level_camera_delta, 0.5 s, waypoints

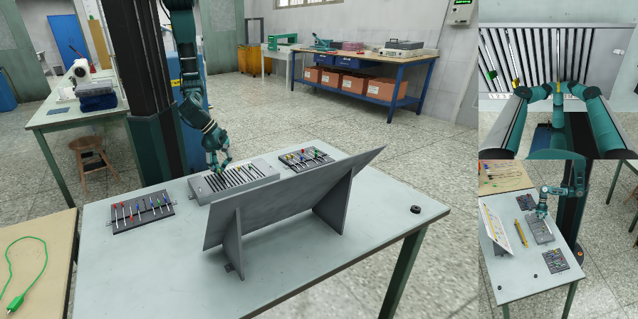R -106 488 835, 1 100 -2, -100 1 8, 2, tips 0 -10 152, 9 5 152, -7 4 152. Base. Camera 1375, -3 48 88, 100 6 0

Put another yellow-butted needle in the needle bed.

R500505500495501499498t501505497i493493495m502499499 B500500500
